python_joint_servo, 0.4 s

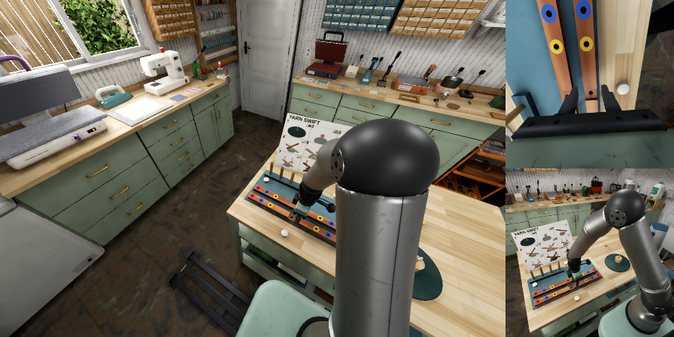R joints -43 28 -18 125 16 30 105, 404 189 69, 0 0 -100, -100 2 0, 43. Torso joints 586. Base. Camera 2 190 727, 59 34 -73, 50 -87 0
arm.servo_j([-0.747, 0.480, -0.307, 2.177, 0.275, 0.520, 1.826])
arm.gripper.move(0.043)
torso.move(0.586)
base.move(0.000, 0.000, 0.000)

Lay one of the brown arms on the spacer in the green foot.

arm.servo_j([-0.736, 0.502, -0.295, 2.179, 0.291, 0.494, 1.818])
